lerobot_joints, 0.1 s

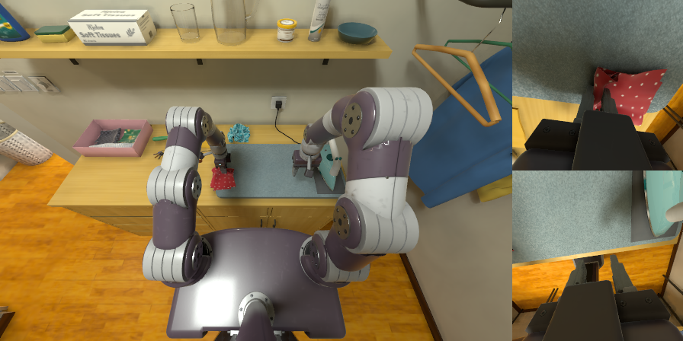R joints -1 11 25 111 -1 33 -1, 392 -187 1071, 0 0 -100, 3 -100 0, 46. L joints -3 55 9 88 1 31 -88, 501 167 926, -4 0 -100, -100 0 4, 18. Torso joints 816. Base. Head 0 57. Camera 12 0 1679, 54 0 -84, 0 -100 0
{"right_j1.pos": -0.5, "right_j2.pos": 11.3, "right_j3.pos": 25.0, "right_j4.pos": 110.7, "right_j5.pos": -0.5, "right_j6.pos": 32.8, "right_j7.pos": -0.6, "right_grip.pos": 49, "left_j1.pos": -2.7, "left_j2.pos": 54.6, "left_j3.pos": 9.1, "left_j4.pos": 87.6, "left_j5.pos": 0.6, "left_j6.pos": 30.6, "left_j7.pos": -87.8, "left_grip.pos": 19, "t1.pos": 816.4, "forward.pos": 0.0, "left.pos": 0.0, "turn_left.pos": 0.0, "pan.pos": 0.1, "tilt.pos": 57.3}

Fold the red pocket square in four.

{"right_j1.pos": -0.5, "right_j2.pos": 11.2, "right_j3.pos": 25.0, "right_j4.pos": 110.7, "right_j5.pos": -0.5, "right_j6.pos": 32.8, "right_j7.pos": -0.5, "right_grip.pos": 49, "left_j1.pos": -2.7, "left_j2.pos": 54.4, "left_j3.pos": 9.6, "left_j4.pos": 88.3, "left_j5.pos": 0.7, "left_j6.pos": 29.8, "left_j7.pos": -87.8, "left_grip.pos": 12, "t1.pos": 816.1, "forward.pos": 0.0, "left.pos": 0.1, "turn_left.pos": 0.0, "pan.pos": 0.1, "tilt.pos": 57.3}
